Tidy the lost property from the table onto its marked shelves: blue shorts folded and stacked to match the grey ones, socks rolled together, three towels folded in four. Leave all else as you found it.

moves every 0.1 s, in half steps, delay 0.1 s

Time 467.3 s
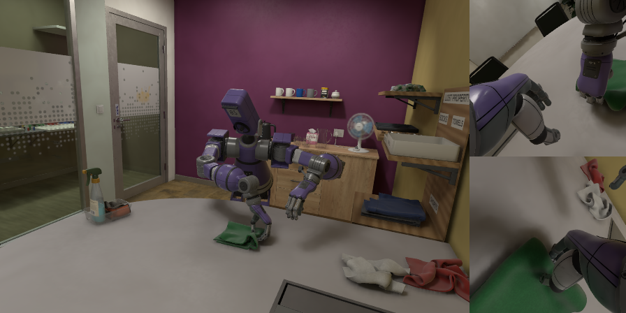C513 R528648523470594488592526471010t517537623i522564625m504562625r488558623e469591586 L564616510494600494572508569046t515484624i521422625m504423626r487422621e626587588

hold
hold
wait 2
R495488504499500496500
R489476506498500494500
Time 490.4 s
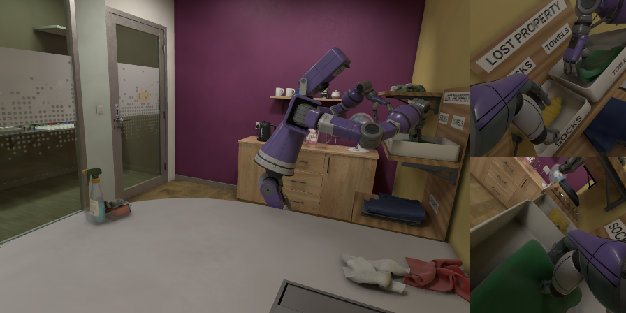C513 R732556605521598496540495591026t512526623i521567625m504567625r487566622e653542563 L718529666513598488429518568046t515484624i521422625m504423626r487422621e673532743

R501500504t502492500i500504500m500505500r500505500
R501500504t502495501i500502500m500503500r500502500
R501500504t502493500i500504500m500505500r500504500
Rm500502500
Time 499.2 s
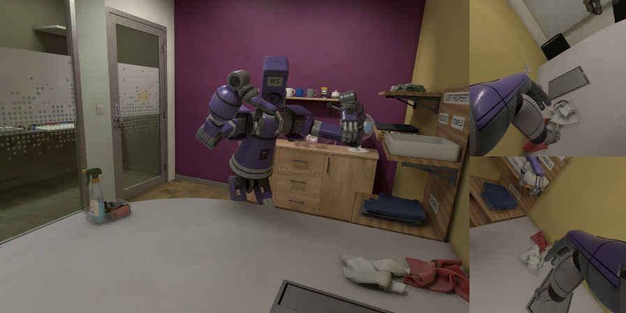C513 R532538515506599486599492489052t515513624i521580625m504580625r487581622e475548554 L622548555496599484519517597046t515484624i521422625m504423626r487422621e664553630

R499540503e504548492 L500540500e502548489
R501538502e504544492 L500536500e502542489
R500542500e502546493 L498542501e501546491
R500540500e502544493 L498540501e502546493
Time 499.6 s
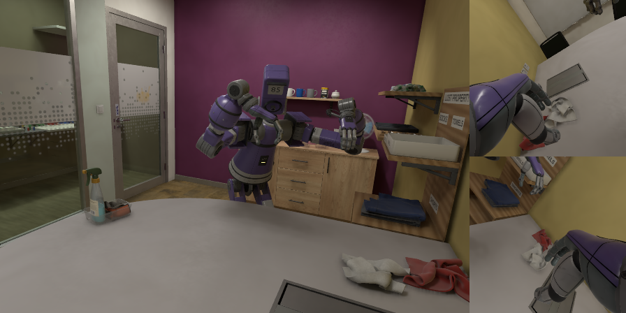C513 R532546515506599486599492489052t515513624i521580625m504580625r487581622e475558552 L622556556497599484519517597046t515484624i521422625m504423626r487422621e664563628

R500536500e502542493 L500536500e502542493
R500540500e502546495 L500540500e502544493
R500538500e502544495 L500540500e502544493
R500542500e501546496 L500542500e502546495
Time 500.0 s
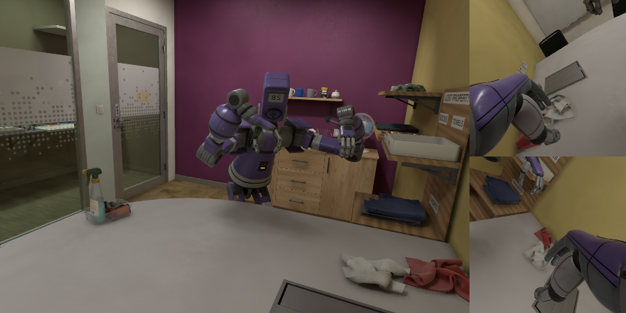C513 R532555515506599486599492489052t515513624i521580625m504580625r487581622e476567551 L622565556496599484519517597046t515484624i521422625m504423626r487422621e665573626

R501542502e499546496 L500540500e502544495
R501542502e501546496 L498540501e502544495
R500538500e501544496 L498540501499500498500e502544495
R500538500e501544496 L500540500e502544495
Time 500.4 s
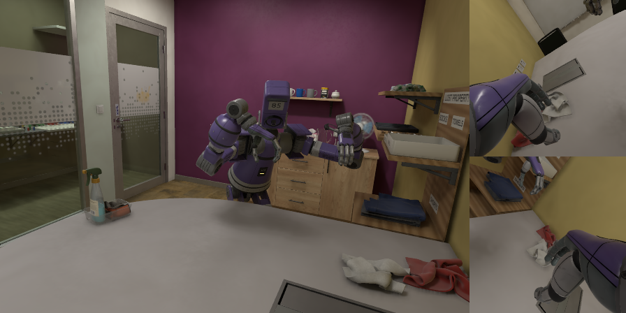C513 R532563516506599486599492489052t515513624i521580625m504580625r487581622e476577550 L622574556497599483519517597046t515484624i521422625m504423626r487422621e665582625

R498536501497500499500e501542496 L501538502e502542495
R498530501e502538493 L501532502e502538493
R500522500e504528492 L500520500498500501500e501530491
R501510502 L500508500
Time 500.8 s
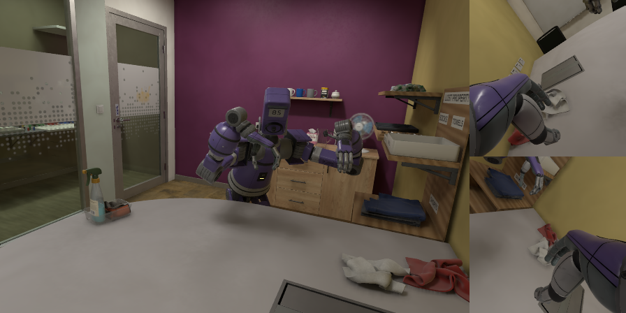C513 R532570516507599485599491489052t515513624i521580625m504580625r487581622e476586549 L622581556497598483519517597046t515484624i521422625m504423626r487422621e665591623

hold
hold
hold
hold
R527522493e496504501
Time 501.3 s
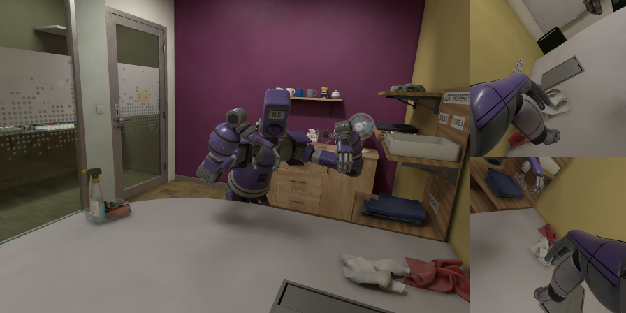C513 R532571516507599485599491489052t515513624i521580625m504580625r487581622e476587548 L622581556497598482519518596046t515484624i521422625m504423626r487422621e666593623

R553542488497500499500e487510507
R563552486495498498500e493514505
R563554486495498498500e508522499
R562554484495500498500
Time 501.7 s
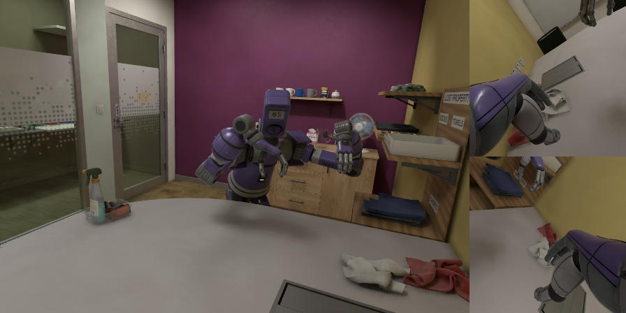C513 R541578514507598483599491490052t515513624i521580625m504580625r487581622e475588549 L622581556497598482519518597046t515484624i521422625m504423626r487422621e666593623

R565550486495500498500
R563550486495498498500
R563550486495498498500
R563552486495500498500e539534497
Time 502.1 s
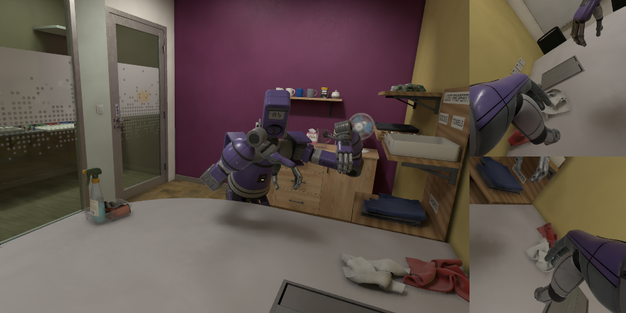C513 R554589510509598480599489491052t515513624i521580625m504580625r487581622e481594548 L622581556497598482519518597046t515484624i521422625m504423626r487422621e666593623

R563552486495500498500e542536498
R563552486495498498500
R562550484495500498500
R562550484495500498500
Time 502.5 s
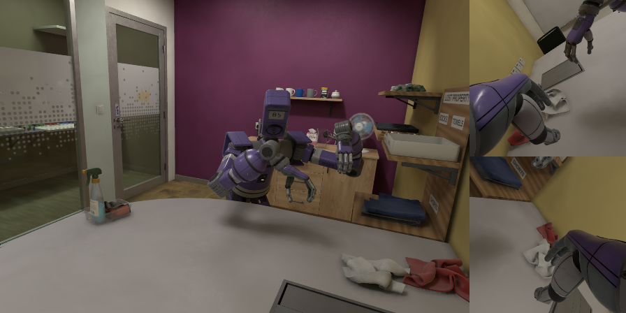C513 R568600507510597477599488492052t515513624i521580625m504580625r487581622e490601547 L622581556497598482519518597046t515484624i521422625m504423626r487422621e666593623

R560552485495500498500
R559554486492498496500
R556554484492498496500t500501500
R556558484492500496500
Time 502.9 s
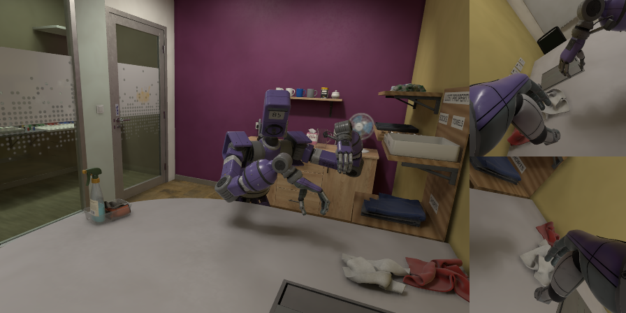C513 R581611503512596473599486493052t515513624i521580625m504580625r487581622e498606547 L622581556497598482519518597046t515484624i521422625m504423626r487422621e666593623

R554556485492500496500
R552556486492500496500
R553556483492500496500r500499500
R555558483492498496500i500499500m500499500
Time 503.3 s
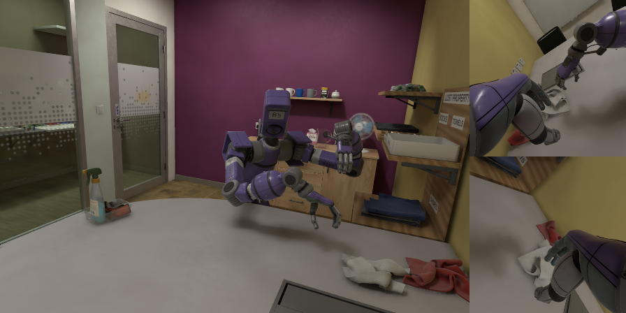C513 R593623500514594469598483494051t515514624i521580625m504580625r487581622e505611549 L622581556497598482519518597046t515484624i521422625m504423626r487422621e666593623

R556558484492498496500
R554556485492500494500
R550552486492500496500
R531532491
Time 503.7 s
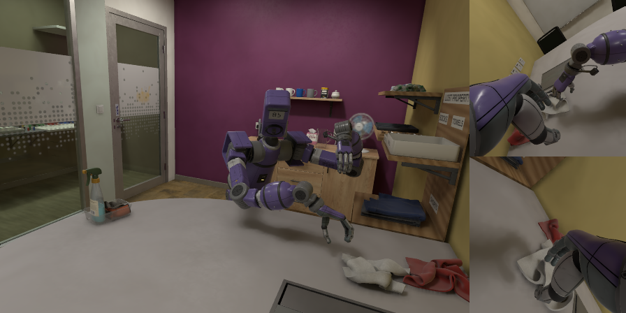C513 R605635496517592464598481496051t515514624i521580625m504580625r487580622e515615551 L622581556497598482519518597046t515484624i521422625m504423626r487422621e666593623

R511510496497500499500
hold
hold
R502510499501500502500r500499500
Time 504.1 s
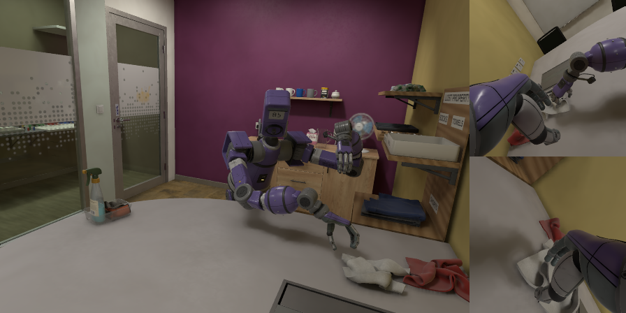C513 R609639494517591462598480496050t515514624i521579625m504580625r487580622e518616552 L622581556497598482519518597046t515484624i521422625m504423626r487422621e666593623

R504520501501500504500t500505500i500497500m500498500
R505524502500500506500t500502500i500498500r500499500
R504524501500500506500t500504500i500497500r500498500
R506524500500500506500t500500501i500499500m500499500
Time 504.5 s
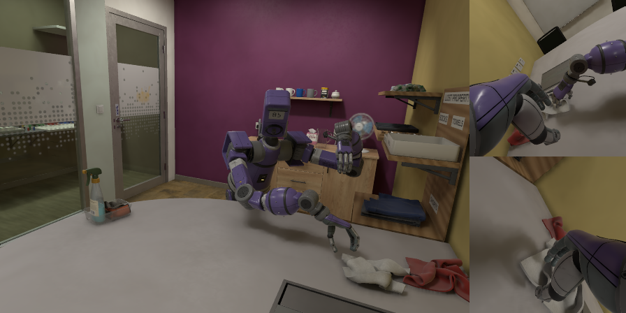C513 R610643494515591462598482496046t515517624i521578625m504578625r487579622e520616553 L622581556497598482519518597046t515484624i521422625m504423626r487422621e666593623

R506522500500500506500t500499500
R504518501t500499500
R500510500
R498508501
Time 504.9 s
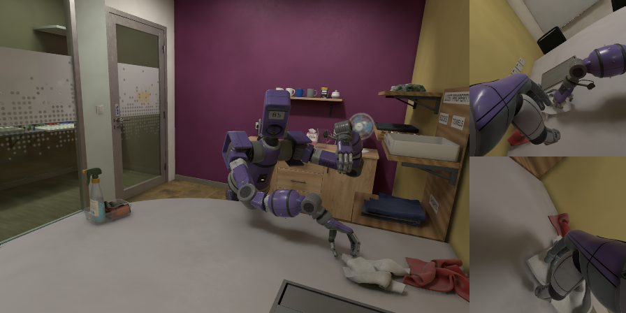C513 R611647494511592462599486496045t515516624i521577625m504577625r487578622e522616553 L622581556497598482519518597046t515484624i521422625m504423626r487422621e666593623

R500508500
R500510500
R500510500
R500508500
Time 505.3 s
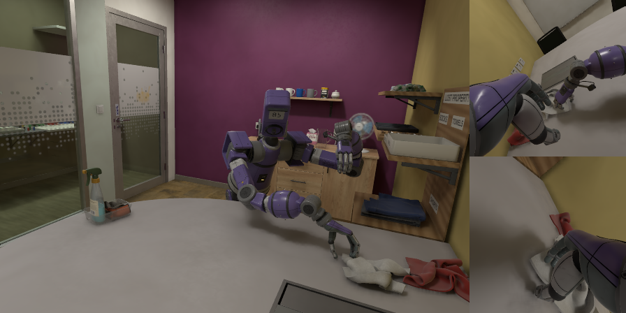C513 R611649495511592462599486496045t515516624i521577625m504577625r487578622e522617554 L622581556497598482519518597046t515484624i521422625m504423626r487422621e666593623

R500510500i500499500r500498500
R502510499t501505500i500497500m500498500
R501510497499500498500t501511499i500494499m500497499r500497500
R503508497501500496500t502519497i500490498m500494499
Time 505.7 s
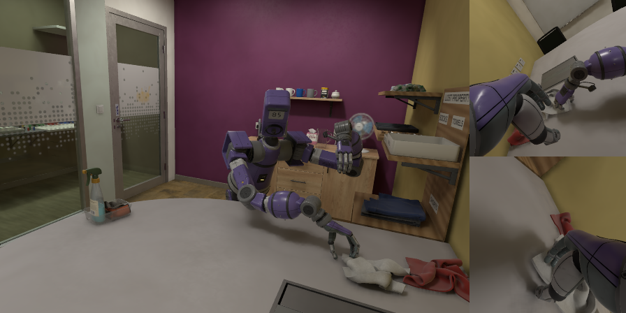C513 R611650495511592462599486496045t514516624i521576626m504577625r487576622e522617554 L622581556497598482519518596046t515484624i521422625m504423626r487422621e666593623

R504508499t503520496i500490498m500494499r500497500
R504504501t503517496i500490498m500493499r500493500
R504502501501500496500t501506499i500495500r500491500
Rt500493502i500501501m500498500r500492500
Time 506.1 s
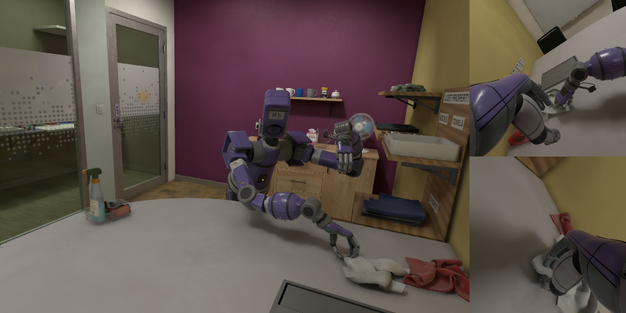C513 R611651494513592462599485496014t516537621i521564623m504570624r487572622e522618554 L622581556497598482519518597046t515484624i521422625m504423626r487422621e666593623

R504500499499500498500t499491503m500499501r500494500
R504500499499500498500t500492503
R504502501499500498500t500496502i500501501
R504504501501500496500t500499501i500499500m500498500r500498500
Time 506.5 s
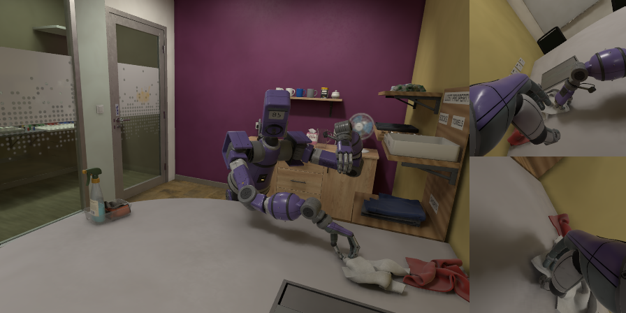C513 R612650494515591462598482496018t515533623i521565624m504567625r487563622e523618555 L622581556497598482519518597046t515484624i521422625m504423626r487422621e666593623

Rt501502500i500497500
R504504499t501507498i500494499m500496499r500498500
R504504499499500498500t502510497i500493499m500496499
R504502501t502514496i500491498m500495499r500498500
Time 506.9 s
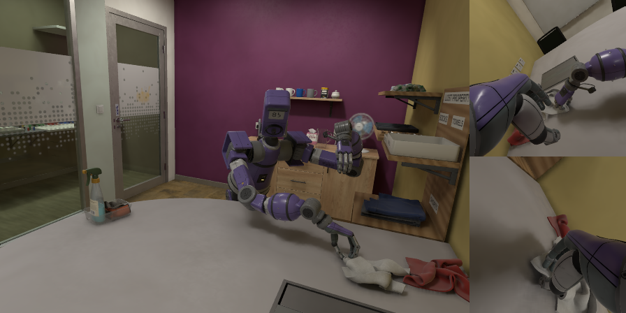C513 R613650494517591462598480496014t515534623i521562624m504565625r487561622e523618555 L622581556497598482519518597046t515484624i521422625m504423626r487422621e666593623

R504500501m500496499
R504500501t500502500i500498500m500498500r500498500
R504500501m500499500r500497500
R504500499i499497499
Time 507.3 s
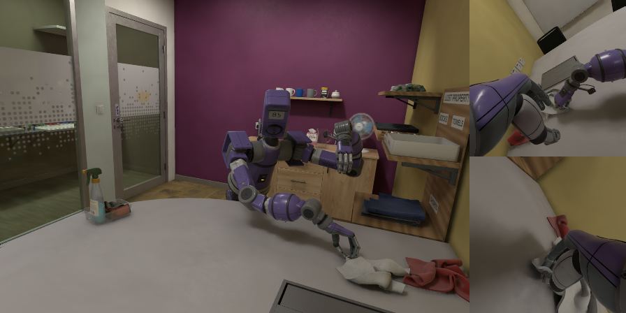C513 R614650494518591462598480496001t516542621i521558624m504560623r487559622e523619555 L622581556497598482519518597046t515484624i521422625m504423626r487422621e666593623

R504498499t501503499i499495498m500498500r500498500
R504498501t501504499
R504500501t501507498i500494498m500498500r500499500
R504500499t501508497i500493498m500498499
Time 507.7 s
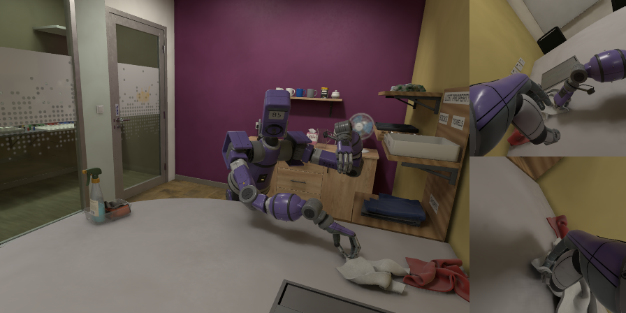C513 R615650494518591462598480496001t515542621i520558624m504558624r487557622e524618555 L622581556497598482519518597046t515484624i521422625m504423626r487422621e666593623

R504498499t501509497i500492498m500498500r500499500
R504498501m500498500
R504500501m500498500r500499500
Rt501510496i500491497m500497499r500498500
